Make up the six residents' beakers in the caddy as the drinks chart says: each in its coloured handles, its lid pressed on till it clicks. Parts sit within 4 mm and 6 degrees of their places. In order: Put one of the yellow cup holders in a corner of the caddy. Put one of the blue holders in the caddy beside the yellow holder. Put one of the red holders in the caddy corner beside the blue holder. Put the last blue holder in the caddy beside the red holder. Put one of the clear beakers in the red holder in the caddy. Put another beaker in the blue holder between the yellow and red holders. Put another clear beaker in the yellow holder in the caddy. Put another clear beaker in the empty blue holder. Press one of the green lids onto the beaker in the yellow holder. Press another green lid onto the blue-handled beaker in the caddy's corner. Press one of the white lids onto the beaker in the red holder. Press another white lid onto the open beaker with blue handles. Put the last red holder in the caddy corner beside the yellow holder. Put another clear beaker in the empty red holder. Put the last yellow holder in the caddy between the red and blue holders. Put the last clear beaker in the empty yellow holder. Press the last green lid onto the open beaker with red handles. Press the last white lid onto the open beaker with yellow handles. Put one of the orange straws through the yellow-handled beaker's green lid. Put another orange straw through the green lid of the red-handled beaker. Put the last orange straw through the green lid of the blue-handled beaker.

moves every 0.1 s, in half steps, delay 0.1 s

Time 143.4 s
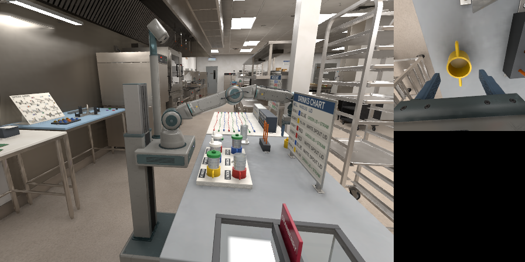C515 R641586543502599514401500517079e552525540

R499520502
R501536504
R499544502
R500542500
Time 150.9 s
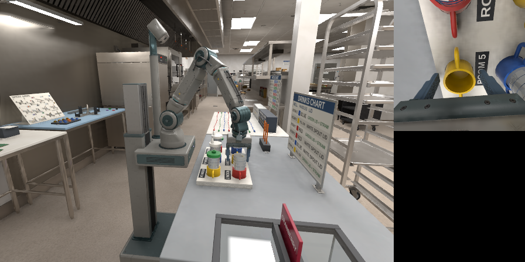C515 R548597475502599514401500513082e510476516

R500492500
R500476500
R504454508500498500500
R507434524
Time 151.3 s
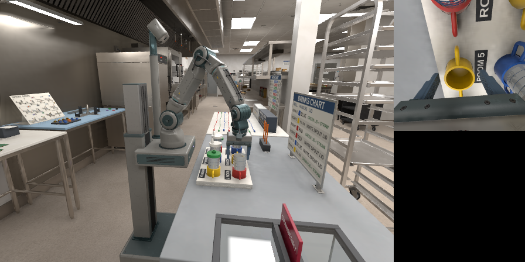C515 R549591475502599514401500513082e507474518

R512424543498496499500
R518430562497494501500
R523438574497494501500
R525444579497492501500
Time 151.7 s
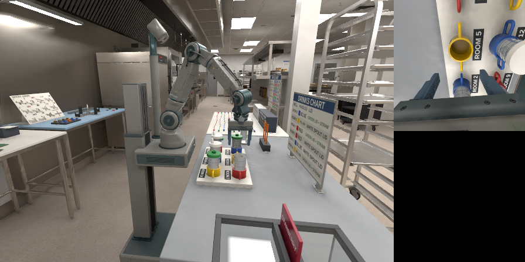C515 R552578485501599512400500510082e499469524

R524448583497492501500
R526460588497492501500
R529474593497490501500
R530488595496490499500
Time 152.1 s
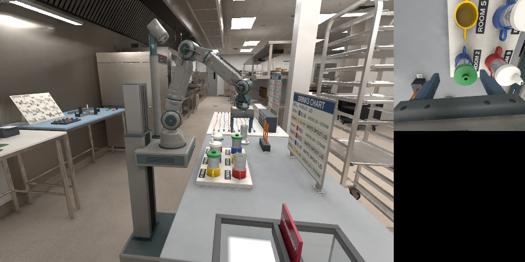C515 R558567507500600510400500503082e489465532

R529496597496490499500
R529500597497490501500
R530502595497490501500
R530502595496490499500
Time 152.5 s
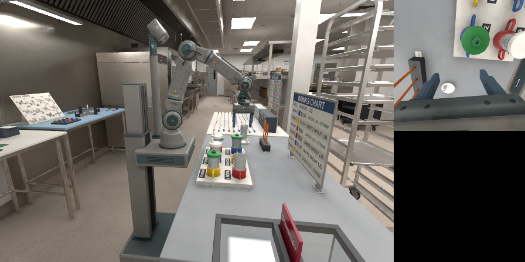C515 R563567525499600507400500496082e489465536

R527502597496490499500
R529506597498490499500
R529508597498490499500
R529508597496490499500
